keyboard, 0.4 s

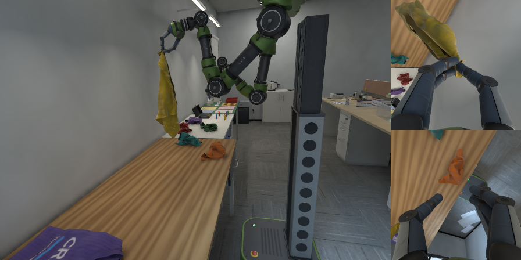R 122 195 1573, 0 100 0, 96 0 29, 51, tips 0 -35 146, 12 33 147, -12 33 147. L -156 -111 1220, -65 74 16, -74 -58 -33, 0, tips 0 8 144, 12 -4 147, -12 -6 145. Base. Camera 1411, -2 27 96, 100 6 0

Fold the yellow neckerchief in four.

-
